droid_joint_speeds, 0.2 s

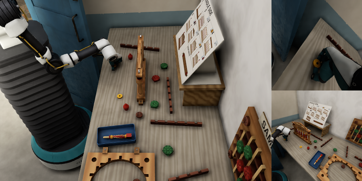R joints 12 5 83 35 -73 -57, 468 -179 -5, 0 0 -100, 60 80 0, 16, tips 17 24 106, 17 67 107, 6 43 71, -10 40 63, -21 39 58. Torso joints 448. Base. Camera 42 -1302 1024, 31 61 -73, 86 -51 -6

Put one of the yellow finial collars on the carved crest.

[-0.01, 0.03, 0.25, -0.01, -0.20, 0.14, 0.87, 0.000, 0.000, 0.000, 0.001, -0.011, 0.001, 0.005, 0.000, -0.012, 0.000, 0.000, -0.008, 0.000, 0.000, 0.000, 0.000, 0.000, 0.000, 0.00]
